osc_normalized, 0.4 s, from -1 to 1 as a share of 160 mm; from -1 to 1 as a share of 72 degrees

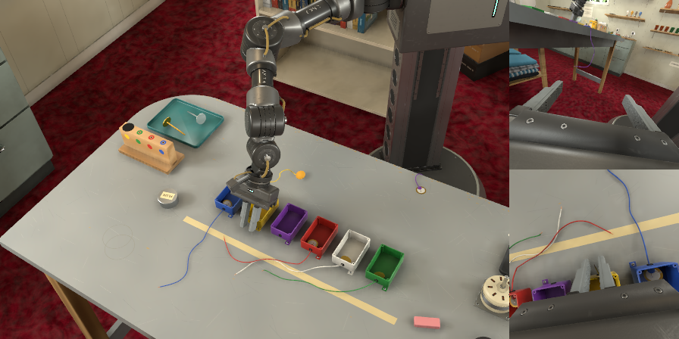R 602 -663 875, 36 -28 -89, -60 -80 0, 16. L 474 137 744, -14 -98 -13, -99 14 -3, 110. Camera 1514 -609 2062, -68 -2 -73, 7 99 -8

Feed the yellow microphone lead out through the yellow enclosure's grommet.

[0.003, 0.000, -0.022, 0.000, 0.000, 0.000, 0.71, 0.000, 0.000, 0.000, 0.000, 0.000, 0.000, -1.00]
